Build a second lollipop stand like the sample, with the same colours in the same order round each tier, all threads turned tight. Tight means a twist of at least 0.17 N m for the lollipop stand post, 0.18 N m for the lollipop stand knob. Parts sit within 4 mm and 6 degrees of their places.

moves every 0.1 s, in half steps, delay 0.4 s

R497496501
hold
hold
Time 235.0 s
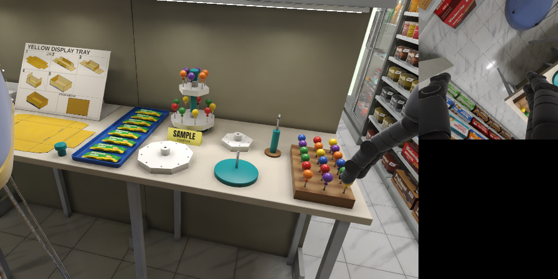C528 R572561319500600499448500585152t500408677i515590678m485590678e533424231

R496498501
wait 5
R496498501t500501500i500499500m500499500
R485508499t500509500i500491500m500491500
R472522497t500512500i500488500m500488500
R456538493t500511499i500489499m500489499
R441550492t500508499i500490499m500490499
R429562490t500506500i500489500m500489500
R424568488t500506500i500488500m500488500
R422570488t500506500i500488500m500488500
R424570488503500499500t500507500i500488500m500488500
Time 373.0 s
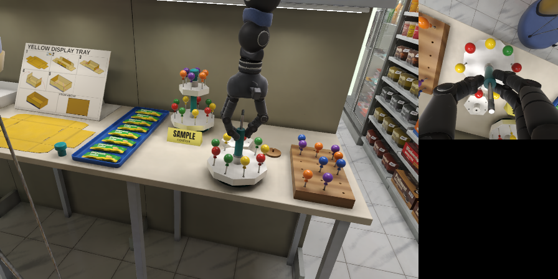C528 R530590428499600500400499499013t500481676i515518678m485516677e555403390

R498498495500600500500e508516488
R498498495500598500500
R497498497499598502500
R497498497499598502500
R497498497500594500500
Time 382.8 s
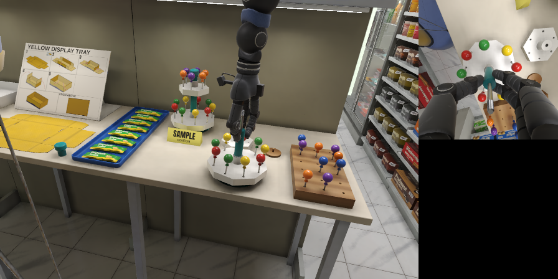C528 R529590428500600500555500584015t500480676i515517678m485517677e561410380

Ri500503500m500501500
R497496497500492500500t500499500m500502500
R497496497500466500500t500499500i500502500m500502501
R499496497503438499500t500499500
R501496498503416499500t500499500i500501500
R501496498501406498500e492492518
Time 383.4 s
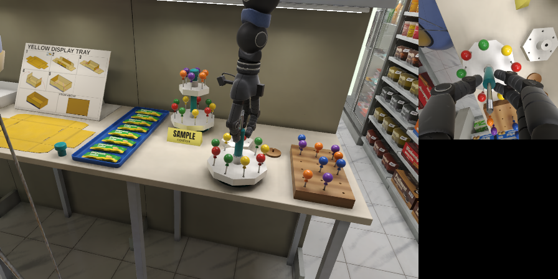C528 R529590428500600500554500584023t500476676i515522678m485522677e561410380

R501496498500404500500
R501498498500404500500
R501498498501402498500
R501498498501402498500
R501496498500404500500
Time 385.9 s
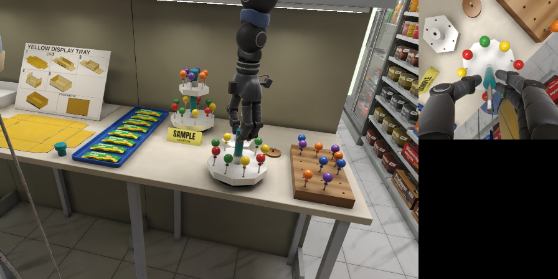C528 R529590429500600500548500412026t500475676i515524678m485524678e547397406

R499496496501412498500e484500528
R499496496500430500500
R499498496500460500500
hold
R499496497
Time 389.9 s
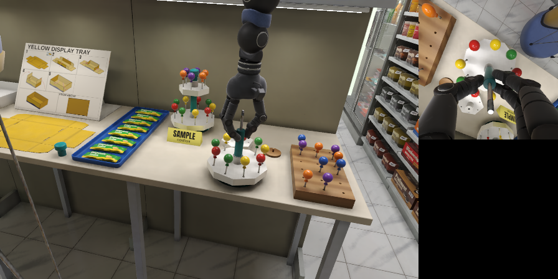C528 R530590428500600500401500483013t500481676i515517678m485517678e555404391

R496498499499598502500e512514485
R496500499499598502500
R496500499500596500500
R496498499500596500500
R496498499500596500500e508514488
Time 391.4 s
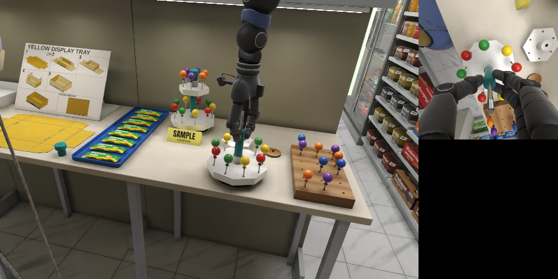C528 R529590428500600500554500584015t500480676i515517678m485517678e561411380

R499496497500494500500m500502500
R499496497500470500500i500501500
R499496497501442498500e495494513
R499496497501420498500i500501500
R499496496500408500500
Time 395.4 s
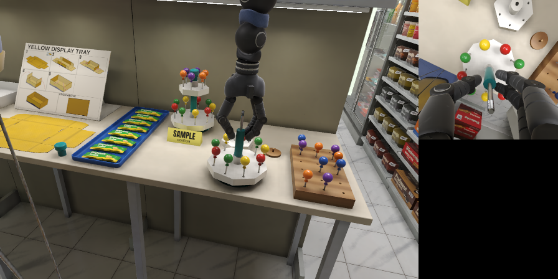C528 R529590428500600500598500521026t500475677i515524678m485524678e539394417

Rt500501500i500496500m500496500
Rt500502499i500499500m500499500
Rt500507498i500497499m500496499
Rt500511496i500495498m500493497
Ri500494498
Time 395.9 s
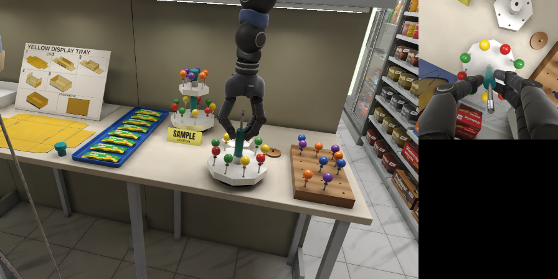C528 R529590428500600500598500521017t500480677i515519678m485519678e539394417

Rt500509497
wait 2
R499498497500504500500i500496499
R501498498500526500500
R500498500502556501500
R500500500502580501500t500510496i500495498m500492498e524516472
R500500500499596502500t500512495i500493497m500491497
R500498500499602502500
R502498501500602500500t500512495m500491497e522518472
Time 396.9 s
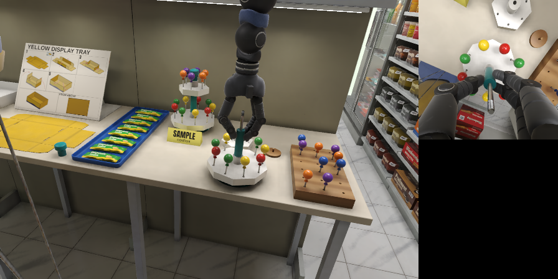C528 R528590428500600500599500513014t500481676i515517677m485518678e540395416

R502500501500602500500i500494498
R502498501500602500500
R503498499500602500500e522518472
R501498498500602500500
R501498498500602500500
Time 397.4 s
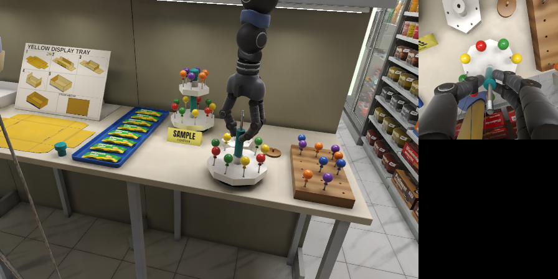C528 R529590429500600500576501435013t500482676i515517677m485518678e545397408

R501498496499602502500e517518474
R501498496499600502500
R501498496500600500500
R501498496500602500500
R499498496500600500500e515518480
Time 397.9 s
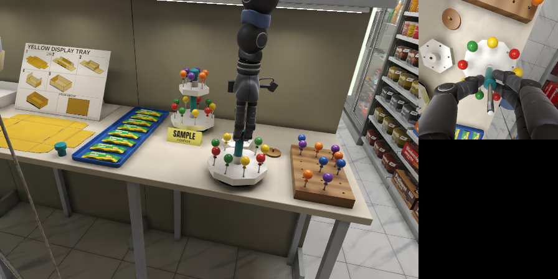C528 R530590429500600500492500400013t500482676i515517677m485518678e550400400

R499498496500598500500
R499498496499598502500
R498498495499598502500
R498498495498598499500e512518485
R497498497498596499500
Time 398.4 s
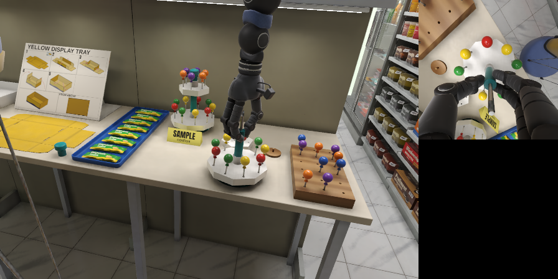C528 R530591428500600500411500455013t500482676i515517677m485518678e555403392

R497498497500596500500
R497498497500598500500
R497498497500598500500e508516488
R496498499500596500500
R494498498500598500500
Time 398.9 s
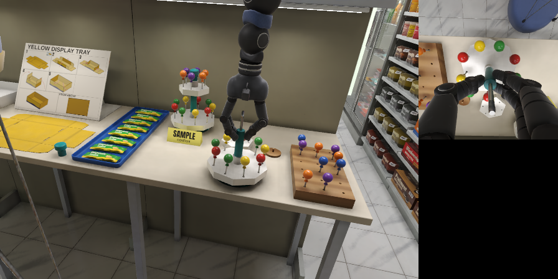C528 R530591428500600500409500542013t500482676i515517677m485518678e558406387

R496498499499598502500
R496498499499596502500m500490496
R496498501500596500500
R496498501500588500500e506514494
R496498501500576500500t500509497i500495499m500492498
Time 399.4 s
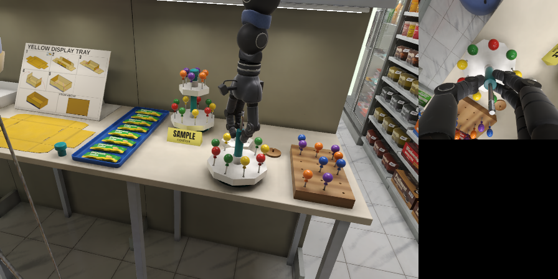C528 R529591427500600500468500595013t500482676i515517677m485518678e559408384

R498498499500548500500t500504499i500498499m500497499
R498496499t500499500i500501500m500501500
Rt500498500i500502500m500502500
Rt500497500i500503500m500503500
Rt500497500i500504500m500504500
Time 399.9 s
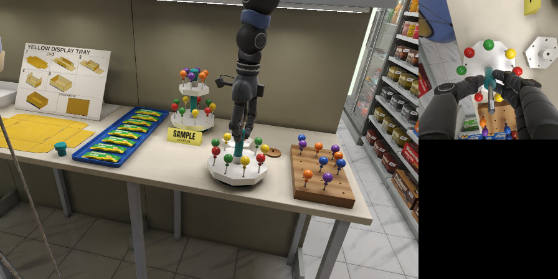C528 R529591427500600500548500588013t500482676i515517677m485518678e561411381

hold
Rt500498500
R499498497500496500500t500498500i500502501
R499496497500474500500t500498500
R501496498500446500500m500501500
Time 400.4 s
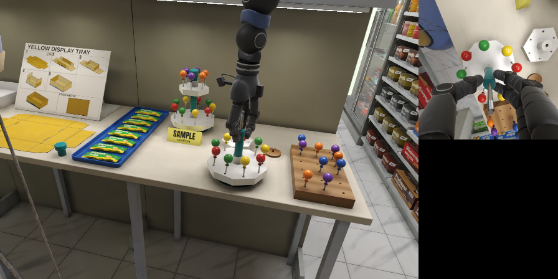C528 R529591428500600500554500584021t500478677i515521677m485522678e561411380

R501496498501422498500i500501500
R501496496503408499500
R501496496500404500500
R501496496500404500500e491492520
R501498498500404500500
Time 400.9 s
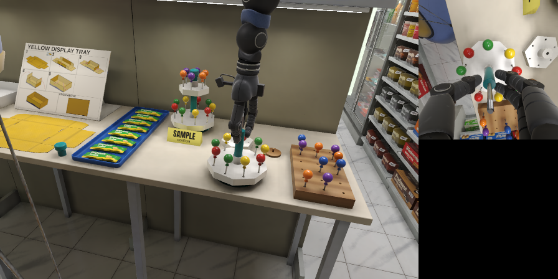C528 R529590428500600500537500593025t500475677i515523678m485523678e561410381

R500498500501402498500
R500498500503402499500
R498496499502402501500
R498496499500404500500
R500496500501404498500e492494523
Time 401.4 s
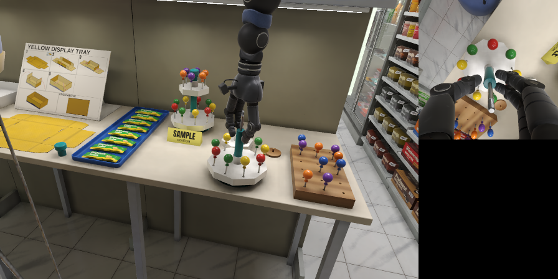C528 R530590428500600500453500588026t500475677i515524678m485524678e559407385

R500496500501404498500
R498496499501402498500
R496498499502404501500
R498498499502404501500e490494522
R498498499501402498500
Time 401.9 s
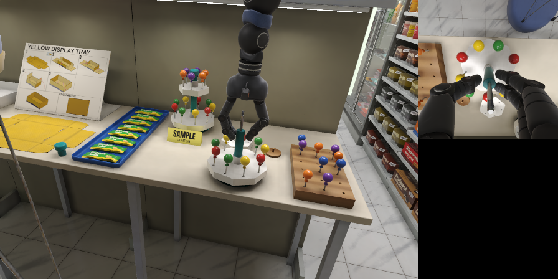C528 R530590428500600500402500517026t500475677i515524678m485524678e556405389

R498496499501402498500
R496496499501402498500
R496496499500400500500e487494525
R494498498502398501500
R496496499503398499500e486494527
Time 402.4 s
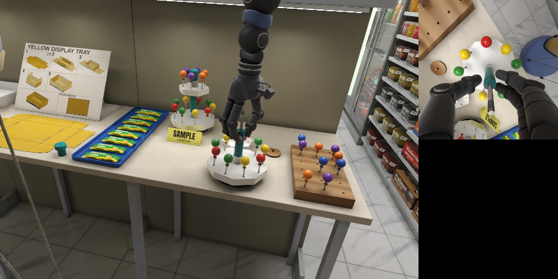C528 R530591429500600500425500434026t500475677i515524678m485524678e554402395

R497496497503398499500
R497498497500400500500e485496531
R497498497500400500500
R497496497501398498500
R498496495503398499500e484496528
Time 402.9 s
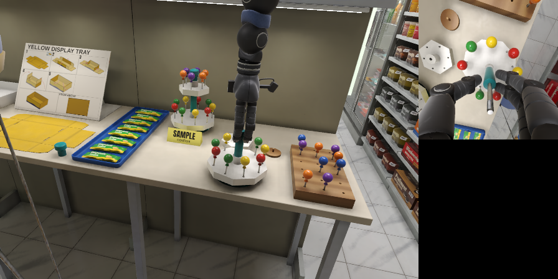C528 R529590429500600500518500402026t500475677i515524678m485524678e549399403

R498496495500398500500
R498496495500400500500
R497498497500408500500e484500528
R499498496500422500500
R499496497502450501500
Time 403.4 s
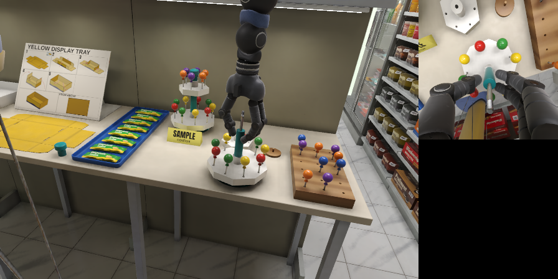C528 R529590428500600500585500448026t500475677i515524678m485524678e545396409

R499496496502480501500
hold
hold
Rt500502500i500498500m500498500
R498498499t500505500i500495500m500495500
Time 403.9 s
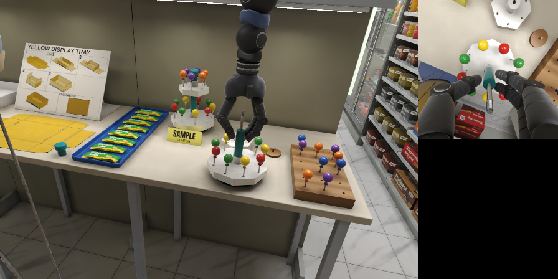C528 R529590428500600500598500519026t500475677i515524678m485524678e540395416

hold
Rt500505500i500495500m500495500
Rt500499500i500495500m500495500
Rt500499500i500495500m500495500
R499498497t500503499i500499499m500499499
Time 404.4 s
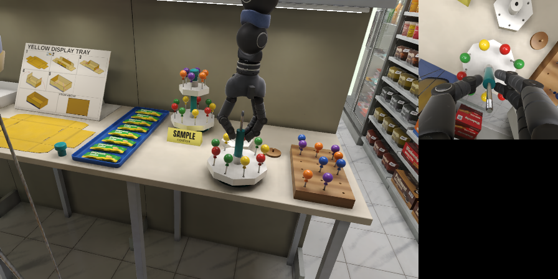C528 R529590428500600500598500521019t500478677i515520678m485520678e540395416

Rt500514495i500493497m500493497
Rt500523490i500486494m500486494
Rt500526488i500482492m500482492
Rt500524489
Rm500483493
hold
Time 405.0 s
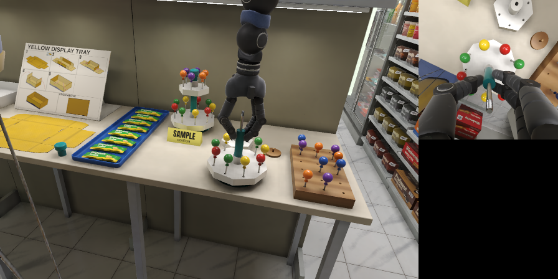C528 R529591428499600500598500521014t500480676i515517678m485517678e540395416

hold
R499496497500502500500
R499498497500522500500
R501498498500548500500e512510489
R501498498500574500500
R500498500500592500500
R500498500500600500500e526516469
R501498498500602500500
R501498498500600500500
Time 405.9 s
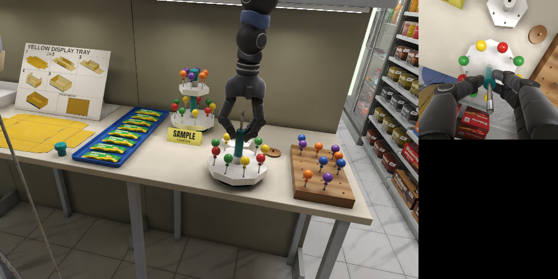C528 R529591428499600500600501504012t500481676i515516677m485516677e541395415

R501498498498600499500e522518472
R501498498500600500500
R501498498500602500500e519518475
R501498496499602502500
R501498498499600502500
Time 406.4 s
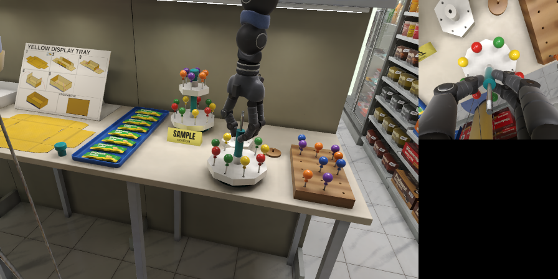C528 R529591429500600500559500419012t500481676i515516677m485516677e548398405

R499498496500600500500e516518478
R499498496500600500500
R499498496500600500500
R499498496499600502500
R499498496499600502500
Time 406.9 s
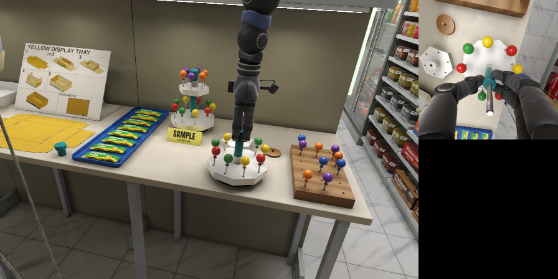C528 R529591429500600500479500402012t500482676i515516677m485516677e551401399

R498498495500600500500e512516485
R497498497500590500500
R497498497500574500500
R497498497499552502500
R497498497499534502500
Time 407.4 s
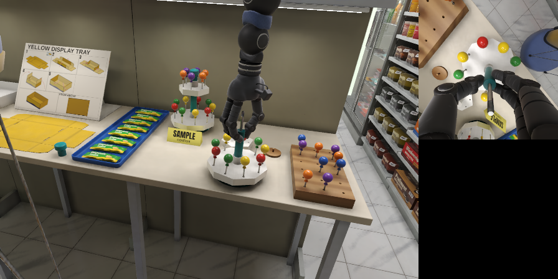C528 R530591428500600500406500466012t500482676i515516677m485516677e555404391

R497498497500526500500
R497498497500528500500
R497498497500530500500
R497498497500532500500
R497498497500532500500
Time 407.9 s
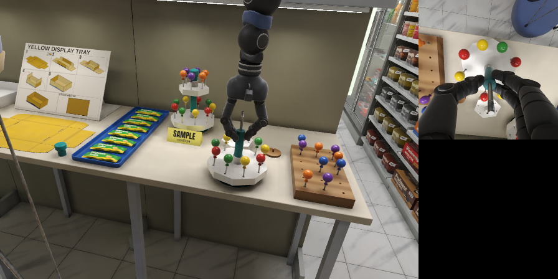C528 R530591428500600500401500517012t500482676i515516677m485516677e557405389

R497498497500532500500
R496498499500532500500
R496498499500532500500
R496498499502532501500
R496498499502532501500
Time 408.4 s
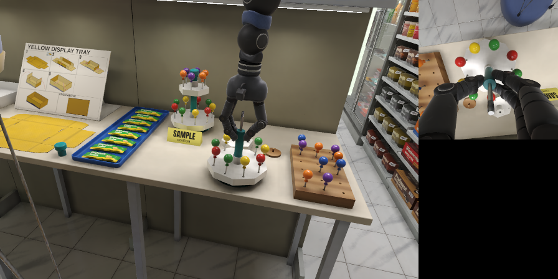C528 R530591428500600500411500546012t500482676i515516677m485516677e558407387

R496498499500532500500e504506499
R496498499500532500500
R496498499500532500500
R496498499500532500500
R498498499500524500500
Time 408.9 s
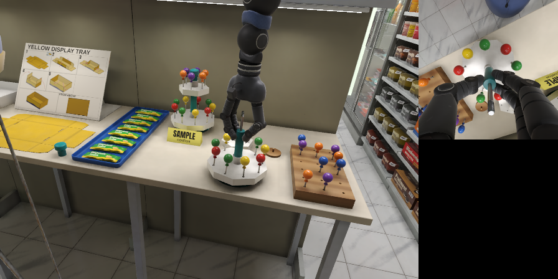C528 R530591428500600500427500568012t500482676i515516677m485516677e558407385

R498498499502516501500
R498498499502512501500
R498498499500512500500
R496498499500512500500
R499498497500496500500
